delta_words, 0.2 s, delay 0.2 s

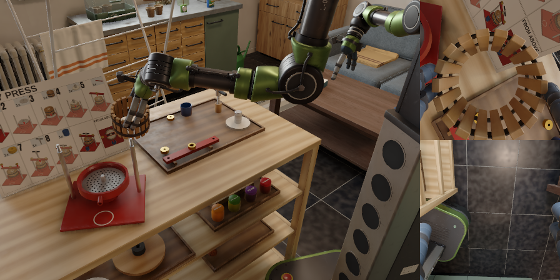R 557 574 1347, -3 100 4, 71 0 70, 126, tips 0 -75 146, 12 74 147, -12 74 147. L -245 514 917, -50 85 17, -9 -25 96, 113, tips 0 66 146, 12 -63 147, -12 -63 147. Base. Camera 718, 0 56 83, 100 0 0

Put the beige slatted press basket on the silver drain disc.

R right 0 tipaway 0 L left 47 up 33 near 126 tipnear 5 ccw 14 tipright 3 close 15t500484504i500517502m500515502 B500500500
